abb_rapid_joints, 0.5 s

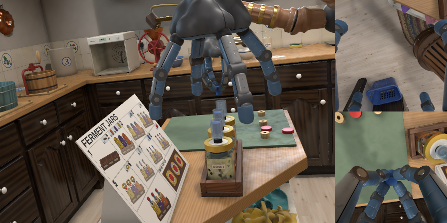R joints 39 -2 -16 111 -1 -108 -32, 477 -414 228, 0 -1 -100, 99 14 0, 17, tips 0 -17 179, 19 0 178, 0 20 180, -18 1 179. L joints -12 27 10 89 -5 -116 90, 712 192 345, 0 0 -100, 0 -100 0, 195, tips 0 110 179, 110 0 179, 0 -110 179, -110 0 179. Torso joints 689. Base. Camera 912 736 491, -19 -94 -26, -96 24 -14
T_ROB_R: MoveAbsJ [39.5,-2.4,-15.6,111.2,-1.0,-108.5,-32.2], vmax, fine, tool0;
T_ROB_R: g_MoveTo 16.9;
T_ROB_R: Set_thumb [0.0,-17.0,178.7];
T_ROB_R: Set_index [18.8,-0.3,178.2];
T_ROB_R: Set_middle [0.4,19.6,179.6];
T_ROB_R: Set_ring [-18.0,0.5,179.1];
T_ROB_L: MoveAbsJ [-11.9,27.3,10.3,88.9,-5.3,-115.6,90.4], vmax, fine, tool0;
T_ROB_L: g_MoveTo 195.4;
T_ROB_L: Set_thumb [0.0,109.8,178.8];
T_ROB_L: Set_index [109.9,0.0,178.8];
T_ROB_L: Set_middle [0.0,-109.8,178.8];
T_ROB_L: Set_ring [-109.8,0.0,178.8];
Set_torso [689.1];
Set_base [0.0,0.0,0.0];

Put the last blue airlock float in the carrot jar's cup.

T_ROB_R: MoveAbsJ [30.9,-0.2,-22.9,111.9,0.0,-111.5,-16.1], vmax, fine, tool0;
T_ROB_R: g_MoveTo 2.1;
T_ROB_R: Set_thumb [0.0,-8.2,173.9];
T_ROB_R: Set_index [8.4,0.5,173.0];
T_ROB_R: Set_middle [-0.1,5.1,172.1];
T_ROB_R: Set_ring [-5.3,0.4,172.4];
T_ROB_L: MoveAbsJ [-11.9,27.2,10.3,89.0,-5.3,-115.7,90.4], vmax, fine, tool0;
